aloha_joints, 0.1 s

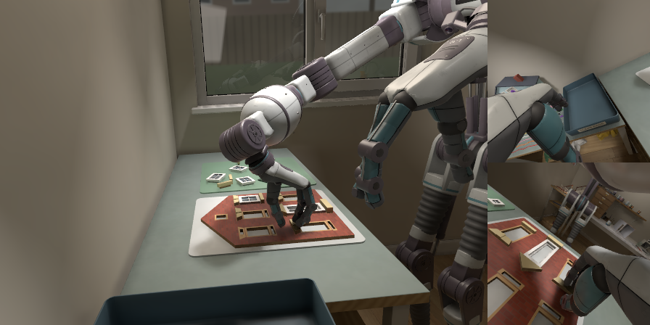R joints 69 2 -79 45 92 -102 -132, 641 60 47, -2 0 -100, -99 10 2, 22, tips 22 37 153, 30 78 154, 6 79 155. L joints 32 58 -15 102 52 -74 19, 672 484 287, 0 0 -100, -100 0 0, 119, tips 21 13 152, 30 -130 154, 6 -130 154. Torso joints 570. Base. Camera 977 780 418, -28 -92 -26, -95 30 -5
[0.564, 1.015, -0.262, 1.781, 0.908, -1.284, 0.331, 1.00, 0.021, 0.013, 0.152, 0.030, -0.130, 0.154, 0.006, -0.130, 0.154, 1.196, 0.042, -1.384, 0.780, 1.605, -1.787, -2.296, 0.18, 0.022, 0.037, 0.153, 0.030, 0.078, 0.154, 0.006, 0.079, 0.155, 0.570, 0.000, 0.000, 0.000]

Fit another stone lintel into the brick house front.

[0.566, 1.017, -0.260, 1.785, 0.908, -1.285, 0.333, 1.00, 0.021, 0.013, 0.152, 0.030, -0.130, 0.154, 0.006, -0.130, 0.154, 1.197, 0.061, -1.378, 0.823, 1.604, -1.786, -2.272, 0.19, 0.021, 0.037, 0.153, 0.030, 0.079, 0.155, 0.006, 0.079, 0.154, 0.569, 0.000, 0.000, 0.000]
